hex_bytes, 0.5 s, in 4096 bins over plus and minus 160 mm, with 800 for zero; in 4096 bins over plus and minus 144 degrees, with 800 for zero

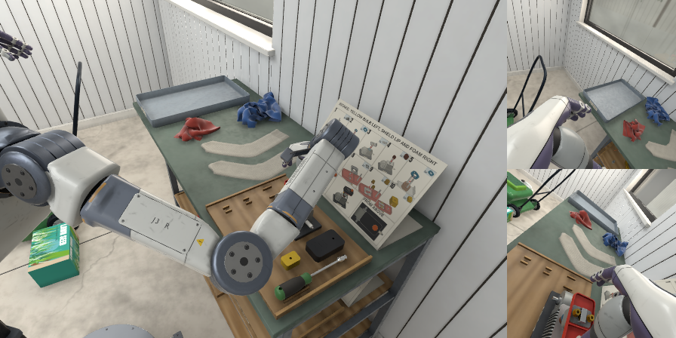R 117 540 633, -2 100 7, -35 -7 93, 96, tips 15 -11 123, 24 104 125, 6 105 125, -10 41 66, -21 39 59. L -706 303 928, 76 64 8, 19 -11 -98, 96, tips 15 12 123, 21 -106 124, 4 -106 125, -13 -107 122, -28 -104 102. Camera 739, 0 63 78, 100 0 0

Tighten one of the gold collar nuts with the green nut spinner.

8186BF7637FA7F69E07478029107F87FF6F97F77FF6FF800800800800800800800800800800800800800000800800800800800800800800800800800800800800800
